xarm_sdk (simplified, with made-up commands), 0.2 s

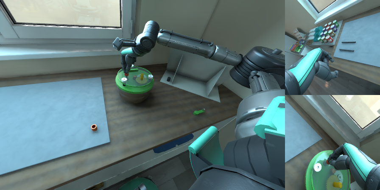R 556 -263 170, 6 1 -100, 100 1 6, 0, tips 14 44 124, 24 50 125, 6 51 124, -10 41 58, -21 41 52. L 386 430 212, 0 -1 -100, -86 -51 1, 21, tips 15 -22 125, 15 -72 125, 7 -43 74, -10 -40 66, -22 -39 60. Base. Head -35 35. Camera 158 -49 449, 55 -47 -70, -56 -82 12
right.set_servo_cartesian([555.6, -263.2, 170.2, 176.8, -0.7, 90.8])
right.set_gripper_position(0)
right.move_thumb(14.5, 44.2, 123.9)
right.move_index(24.1, 49.7, 125.1)
right.move_middle(5.6, 51.3, 124.3)
right.move_ring(-9.6, 41.0, 58.0)
right.move_little(-21.4, 40.9, 52.3)
left.set_servo_cartesian([386.4, 430.4, 212.1, 179.7, -0.2, -59.2])
left.set_gripper_position(183)
left.move_thumb(15.0, -21.8, 124.6)
left.move_index(14.9, -71.8, 125.0)
left.move_middle(6.6, -43.1, 74.5)
left.move_ring(-9.7, -40.0, 66.2)
left.move_little(-21.6, -39.1, 59.6)
base.move(0.0, 0.0, 0.0)
head.move(-34.6, 34.9)

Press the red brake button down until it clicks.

right.set_servo_cartesian([557.6, -264.6, 160.9, 177.1, -0.6, 90.8])
right.move_thumb(16.1, 57.0, 119.0)
right.move_index(22.2, 44.4, 123.3)
right.move_middle(6.2, 48.0, 122.1)
right.move_ring(-9.7, 41.8, 56.7)
right.move_little(-21.1, 40.8, 52.1)
left.set_servo_cartesian([388.8, 429.4, 211.6, 179.6, -0.1, -59.2])
left.set_gripper_position(181)
left.move_thumb(15.2, -22.0, 124.6)
left.move_index(14.8, -71.4, 125.0)
left.move_middle(6.5, -43.2, 74.7)
left.move_ring(-9.7, -40.0, 66.3)
left.move_little(-21.4, -39.1, 59.6)
base.move(0.1, 0.0, 0.0)
